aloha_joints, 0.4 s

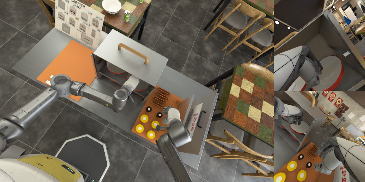R joints 82 96 -80 130 73 -53 51, 583 -357 308, 0 0 -100, 98 19 0, 28, tips 15 28 134, 25 72 135, 6 73 135, -11 43 71. L joints 68 16 -69 92 3 -84 84, 729 -114 239, 50 -3 -87, -87 5 -50, 0, tips 22 -47 87, 19 -51 134, 7 -47 80, -11 -44 72. Torso joints 749. Base. Camera 334 -156 1077, 37 1 -93, 45 -87 17
[1.195, 0.279, -1.206, 1.610, 0.046, -1.468, 1.459, 0.00, 0.022, -0.047, 0.087, 0.019, -0.051, 0.134, 0.007, -0.047, 0.080, -0.011, -0.044, 0.072, 1.436, 1.677, -1.389, 2.268, 1.275, -0.929, 0.896, 0.27, 0.015, 0.028, 0.134, 0.025, 0.072, 0.135, 0.006, 0.073, 0.135, -0.011, 0.043, 0.071, 0.749, 0.000, 0.000, 0.000]

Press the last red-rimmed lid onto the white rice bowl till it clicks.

[1.193, 0.282, -1.206, 1.613, 0.046, -1.468, 1.458, 0.00, 0.023, -0.048, 0.087, 0.018, -0.051, 0.134, 0.007, -0.047, 0.080, -0.011, -0.044, 0.072, 1.437, 1.674, -1.387, 2.272, 1.272, -0.934, 0.903, 0.27, 0.015, 0.028, 0.134, 0.025, 0.073, 0.135, 0.006, 0.073, 0.135, -0.011, 0.043, 0.071, 0.749, 0.000, 0.000, 0.000]
